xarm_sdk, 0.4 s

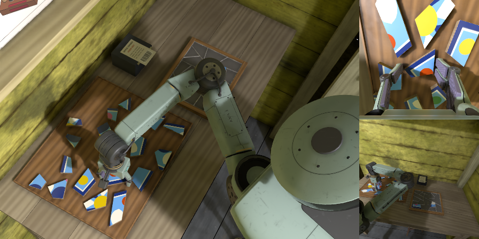R 567 227 28, 0 0 -100, 92 40 0, 76. Base. Camera 172 477 1267, 29 -39 -87, -70 -71 9
arm.set_servo_cartesian([566.6, 226.7, 28.2, -179.9, 0.2, 113.6])
arm.set_gripper_position(537)
base.move(0.0, 0.0, 0.0)

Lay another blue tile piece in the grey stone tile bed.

arm.set_servo_cartesian([566.7, 226.5, 28.4, -179.9, 0.2, 113.6])
arm.set_gripper_position(445)
base.move(0.0, -0.1, 0.0)
